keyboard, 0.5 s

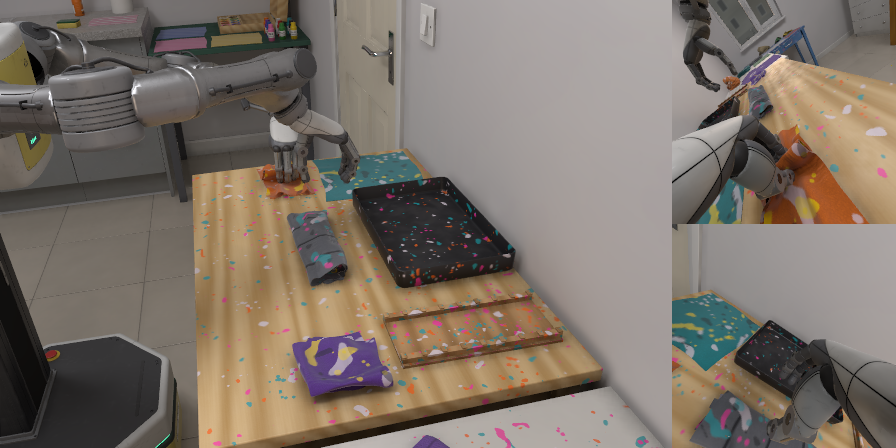R -42 483 1058, -5 100 6, 98 4 22, 59, tips 12 13 134, 25 89 136, 6 89 136, -11 89 131. L -158 611 1331, -1 100 -3, -22 3 98, 2, tips 18 -45 133, 24 -62 135, 6 -65 135, -11 -61 131. Base. Camera 1427, -2 49 87, 100 4 0

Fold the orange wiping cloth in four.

L> r11 w2 x2 thumb 0 -2 0 index 0 2 0 middle 0 2 -1 ring 0 3 0
